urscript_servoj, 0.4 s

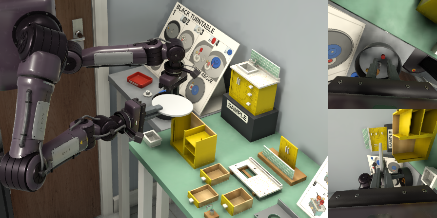R joints -27 36 -37 121 28 1 103, 427 -97 174, 93 34 -11, -10 -4 -99, 7. L joints 23 -6 -13 72 0 -96 -43, 558 100 60, 0 -1 -100, -84 -54 0, 22. Torso joints 838. Base. Camera -81 -1435 1154, 30 77 -56, 94 -35 3
servoj([-0.4627, 0.6318, -0.6509, 2.1052, 0.4860, 0.0111, 1.8058]) # right
rq_move(239) # right
servoj([0.4048, -0.1041, -0.2215, 1.2585, -0.0036, -1.6723, -0.7573]) # left
rq_move(203) # left
set_torso([0.838])
set_base([0.000, 0.000, 0.0000])

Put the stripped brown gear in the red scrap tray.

servoj([-0.4624, 0.6320, -0.6503, 2.1040, 0.4858, 0.0128, 1.8073]) # right
rq_move(255) # right
servoj([0.3486, -0.0572, -0.1220, 1.3580, -0.0442, -1.7113, -0.8259]) # left
rq_move(194) # left
set_base([0.000, 0.000, 0.0002])
